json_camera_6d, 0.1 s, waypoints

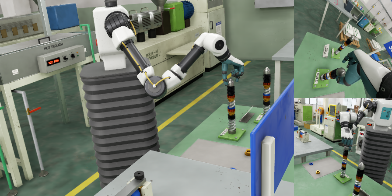R 389 -78 1508, 11 94 33, 85 -26 45, 33, tips 14 13 124, 15 79 125, 6 44 74, -10 40 66, -21 39 59. Base. Camera 728, -11 -94 -33
{"arm": {"position": [0.389, -0.078, 1.508], "rotation": [-0.511, -0.228, 0.829, 0.853, -0.258, 0.454], "gripper": 0.033, "thumb": [0.014, 0.013, 0.124], "index": [0.015, 0.079, 0.125], "middle": [0.006, 0.044, 0.074], "ring": [-0.010, 0.040, 0.066], "little": [-0.021, 0.039, 0.059]}, "base": [0.000, 0.000, 0.000]}

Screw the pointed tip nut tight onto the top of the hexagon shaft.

{"arm": {"position": [0.391, -0.082, 1.518], "rotation": [-0.507, -0.231, 0.830, 0.855, -0.254, 0.452], "gripper": 0.031, "thumb": [0.015, 0.015, 0.124], "index": [0.015, 0.079, 0.125], "middle": [0.006, 0.043, 0.073], "ring": [-0.010, 0.040, 0.066], "little": [-0.021, 0.039, 0.058]}, "base": [0.000, 0.000, 0.000]}
